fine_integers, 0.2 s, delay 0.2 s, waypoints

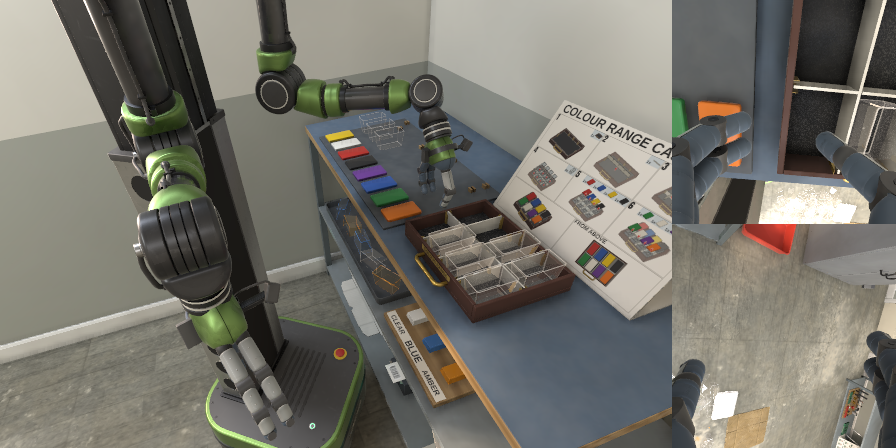R 294 -426 174, 46 -31 -83, 69 -47 56, 126, tips 0 -75 146, 12 74 147, -12 74 147. L 436 192 103, 0 1 -100, 61 -80 -1, 52, tips 0 35 145, 12 -34 147, -12 -34 146. Base. Camera 513 -628 643, -31 73 -60, 94 33 -9
29389,-42641,17380,22922,12159,3667,12610,0,-7486,14559,1151,7367,14672,-1152,7367,14672,43554,19239,10293,-29648,-9995,-126,5200,0,3486,14487,1151,-3439,14662,-1151,-3407,14628,0,0,0

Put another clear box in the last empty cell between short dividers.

29407,-42642,17376,22925,12161,3659,12610,0,-7483,14560,1152,7360,14675,-1151,7360,14675,36041,34619,10293,-29625,-10098,-222,5223,0,3441,14493,1151,-3508,14665,-1152,-3376,14634,17,-11,-2
